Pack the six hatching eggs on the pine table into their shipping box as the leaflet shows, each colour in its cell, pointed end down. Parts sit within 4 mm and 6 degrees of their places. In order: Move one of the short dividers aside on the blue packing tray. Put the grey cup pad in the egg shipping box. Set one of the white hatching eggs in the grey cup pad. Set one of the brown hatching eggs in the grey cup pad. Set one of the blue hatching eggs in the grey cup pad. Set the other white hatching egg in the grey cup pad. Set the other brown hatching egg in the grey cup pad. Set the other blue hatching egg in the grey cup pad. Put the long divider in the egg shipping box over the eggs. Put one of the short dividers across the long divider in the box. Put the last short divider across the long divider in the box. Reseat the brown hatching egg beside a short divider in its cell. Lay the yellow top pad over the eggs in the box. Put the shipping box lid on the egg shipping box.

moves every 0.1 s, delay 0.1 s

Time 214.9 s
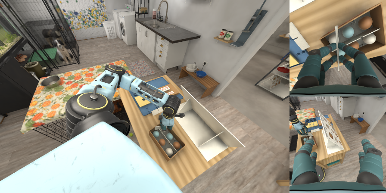C550 R626577236491549587600501509112t519434631i519566631m481566631r481434631e580598156 L530642310503600502515501401000t519507631i519491632m481493631r481510631e460570340 E552549

L497501490500479498500
L497501490500479498500e501501500
L497501490500480498500
L497501491500482498500
L497501493500486498500
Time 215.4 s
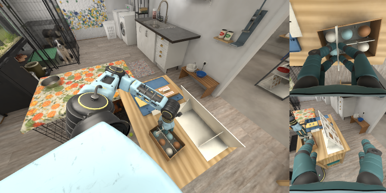C550 R626577236491549587600501509112t519434631i519566631m481566631r481434631e580598156 L529642306505600503544501410000t519507631i519491632m481493631r481510631e460572340 E552549

L498501494500489499500
L498501496500492499500
L499501497500494499500
L499501498500496500500
hold
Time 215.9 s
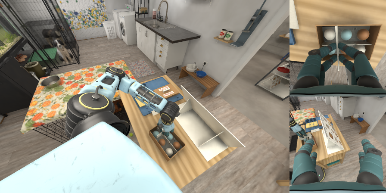C550 R626577236491549587600501509112t519434631i519566631m481566631r481434631e580598156 L529643304506600504556500417000t519507631i519491632m481493631r481510631e460573340 E552549

hold
hold
L498501500501502500500
L499503499502503501500
L499505499503505501500
L499506499504505502500
